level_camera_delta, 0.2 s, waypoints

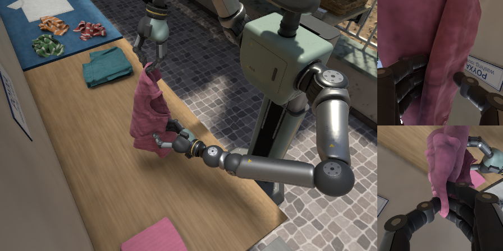R -133 512 673, -25 93 -28, 94 17 -29, 0, tips 0 -5 142, 23 11 147, 0 11 146, -23 11 147. L -111 780 620, -82 10 56, -56 1 -83, 36, tips 0 28 145, 23 -26 147, 0 -26 147, -23 -26 147. Base. Camera 1898, -1 77 64, 100 1 0

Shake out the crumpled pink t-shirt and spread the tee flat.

R500500500t500509495i500500500m500485493r500500500 L500500500500500500496t500497500i500504500m500504500r500504500 B500500500
